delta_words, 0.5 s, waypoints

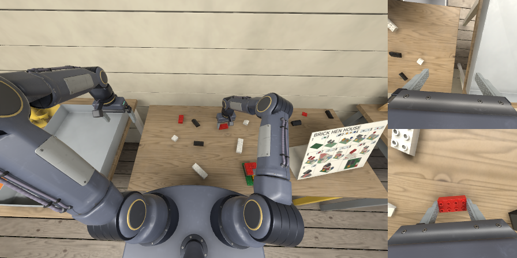R 200 812 561, 0 100 0, -98 0 -20, 62. L -333 528 401, 0 100 0, -100 0 2, 110. Base. Camera 835, 0 84 55, 100 0 0

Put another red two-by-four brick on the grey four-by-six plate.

R right 40 up 50 near 80 cw 22 close 10 L right 0 tipaway 0 B500500500
